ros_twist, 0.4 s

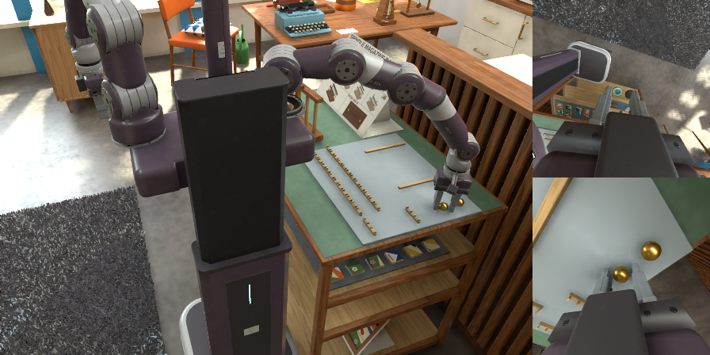R -143 -657 21, 0 0 -100, -55 -83 0, 38. L 307 275 299, 0 0 -100, 99 12 0, 34. Base. Camera -883 188 908, 74 -26 -62, -34 -94 -1

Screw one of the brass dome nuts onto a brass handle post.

right_twist: {linear: {x: 0.001, y: 0.000, z: -0.001}, angular: {x: 0.00, y: 0.00, z: 0.00}}
right_gripper: {position: 0.000}
left_twist: {linear: {x: -0.001, y: -0.001, z: 0.000}, angular: {x: 0.00, y: 0.00, z: 0.00}}
left_gripper: {position: 0.034}
cmd_vel: {linear: {x: 0.000, y: 0.000}, angular: {z: 0.000}}
